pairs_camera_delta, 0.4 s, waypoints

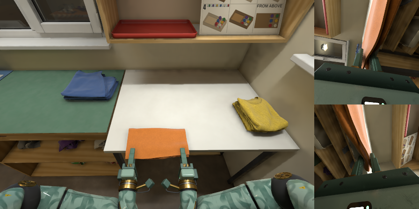R 112 217 610, 0 -67 74, -1 -74 -67, 22. L -109 217 610, -1 -67 74, 0 74 67, 21. Base. Head 0 46. Camera 1361, 0 -70 -72

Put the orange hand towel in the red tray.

R: position x=+0 y=+0 z=+3 rotation rx=+0.0 ry=-0.4 rz=+0.3 grip=-6 | L: position x=+0 y=+3 z=+2 grip=-6 | base forward=+0 left=+0 turn_left=+0.0
